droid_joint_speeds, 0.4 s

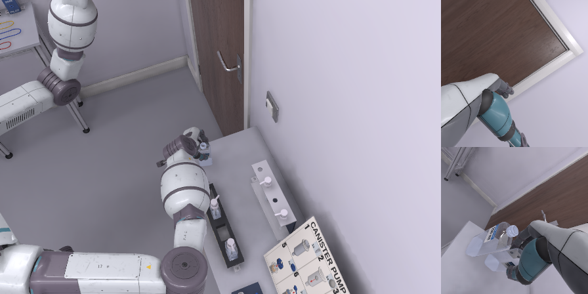R joints 89 46 -98 104 45 -44 15, 738 -130 111, 33 -24 -91, 59 81 0, 30, tips 22 32 153, 34 83 155, 9 83 155. L joints 76 13 -11 95 46 -66 86, 823 50 768, 30 -96 -1, -96 -30 -2, 119, tips 21 14 152, 30 -130 154, 6 -130 154. Torso joints 556. Camera 312 -803 1458, 31 41 -86, 75 -66 -5

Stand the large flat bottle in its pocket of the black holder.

[-0.24, 0.17, 0.29, 0.48, -0.72, -1.13, 1.59, 0.88, 0.003, 0.031, -0.014, -0.002, -0.021, -0.006, -0.002, -0.018, -0.008, -0.01, 0.00, 0.00, -0.01, 0.01, 0.01, -0.01, 0.00, 0.000, 0.000, 0.000, 0.000, 0.000, 0.000, 0.000, 0.000, 0.000, 0.001]
